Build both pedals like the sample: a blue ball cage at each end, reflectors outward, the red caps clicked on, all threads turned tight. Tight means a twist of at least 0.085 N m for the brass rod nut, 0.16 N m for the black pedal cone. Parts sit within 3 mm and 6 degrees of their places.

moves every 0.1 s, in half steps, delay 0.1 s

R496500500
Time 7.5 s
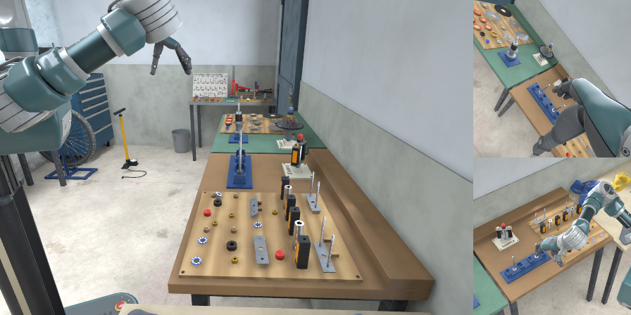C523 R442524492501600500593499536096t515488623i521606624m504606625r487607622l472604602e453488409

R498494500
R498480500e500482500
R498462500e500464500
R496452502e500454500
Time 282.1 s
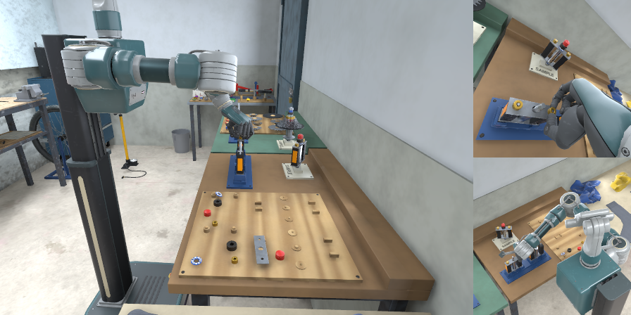C523 R503588494501600500588499452001t517535606i520557608m506544569r491540561l479540555e486521427

R496500502498534501500i500489494m500500497r499501497l500501498
hold
Rm500500497l500501499
Rt502511495m500501498r500501499l500501499
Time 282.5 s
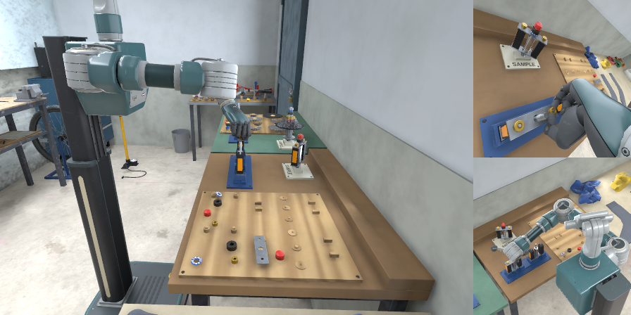C523 R503588494501600499566499425000t517535606i518557608m506544565r490540557l479541552e486525434

hold
R498498501500498500500t502509496i502491495
R498498501500486500500t501503498i501496498
R500500500500468500500t500499500i500501500m500499500r500499500l500499501
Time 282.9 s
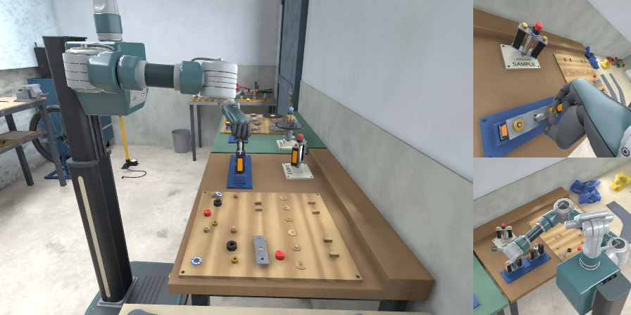C523 R503588494501600499567499426001t517535606i519557608m506545563r490541557l478542551e486525434

R500500500500434500500t500499500e500472458
R500500500500404500500t500498501i500501500
R500500500500388500500t500497501i500502500e493456413
R500500500500386500500t499497501
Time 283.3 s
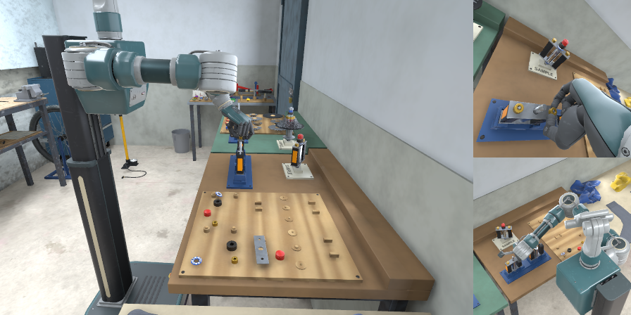C523 R503589494500600499595499469004t518533607i518560608m506544563r490540557l478541552e486520425

R501498502500384500500t499498499i499502500e480464404
R501498502502384499500t500501499i499502500m500500502r500500501
R499498503503390501500m500500503r500500502l501500501e475468426
R499500503501398502500m500500506
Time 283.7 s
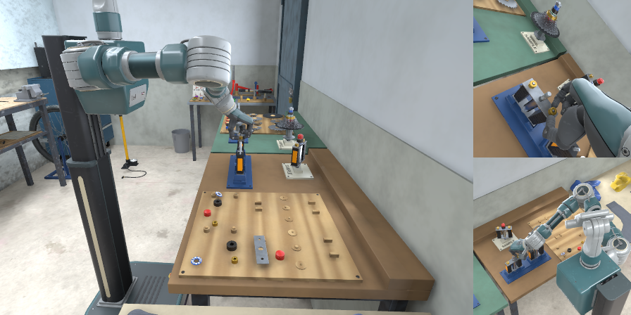C523 R504589494501600498587500549007t517531606i518562608m506544564r490540557l478541552e482513407

R500498504502424499500m500500505r500501504l500500502
R503498505502462499500m500500504
Rm500500503r500500504
Rt500499500r500499503l500500502
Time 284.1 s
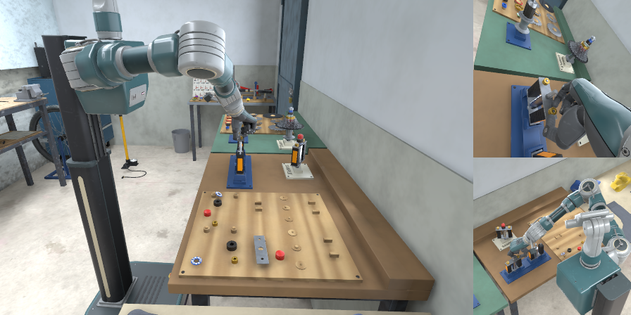C523 R504589495501600499558500581006t517532606i518563608m506543570r490541561l478541554e479507400

Rm500500502r500499503
R498500501501504502500t500505500i501495500m500500503r500500503l501498505
R498500501500508500500t500504500
R496500500500532500500t500504500i500495500e503516501
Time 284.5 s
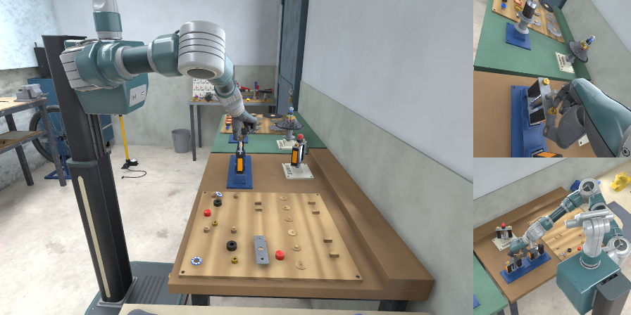C523 R504589494500600499560501580003t517534606i518560608m507543573r490540566l479539558e479507400

R496500500500568500500t500499499i500498498
R496500502500598500500t501504497i501494496m500500498r500500498l500501498e518540540
R497500503499614498500t502509495i502491494m500500497r500500497l501500497e526534570
R497498503499620498500t502510495i502490495m500500497l501500497
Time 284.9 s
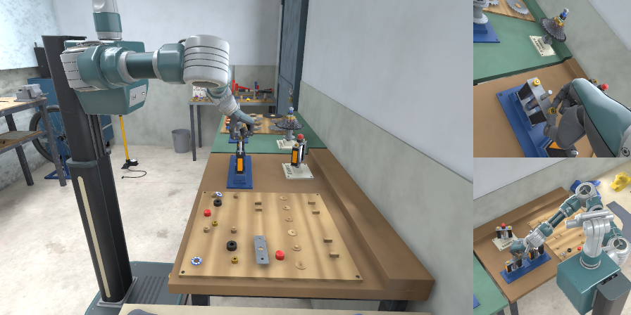C523 R504589494500600500592500540002t517534606i518558607m507543573r490540565l479539559e481512404

R495498504498622501500t502511495i502490495m500500497r500500497l501500497e523532602
R495500503498622501500t501511495m500500497r500500497
R495500504498622501500m500500497r500500497l500500498e508536598
R495500504498608501500i502489494m500500497r500500497l500500498
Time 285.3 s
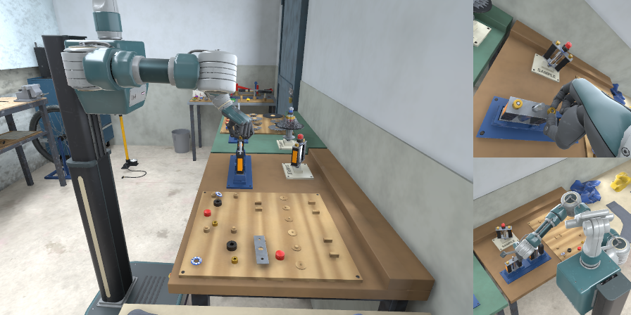C523 R503588494500600500590500456001t518535606i519558608m507543569r491540561l479539555e486520423

R495500504497564499500
R496500502498524501500m500500497r500501497l500501498
hold
hold
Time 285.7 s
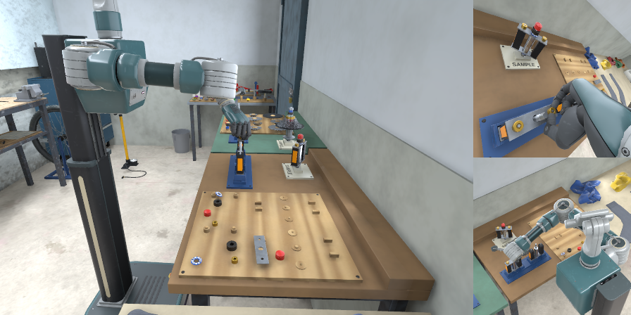C523 R503588494501600499566499425001t517535606i518558608m507543566r491541558l479540553e486525434

Rm500501498r499501499l500501499
R499500503500494500500t501507496i501493496m500501499
R499500503500480500500t500502499i500498499m500500501r501500500l500500501e502478490
R498500501500458500500t500499500i500501500r501499501l500499501e503454483
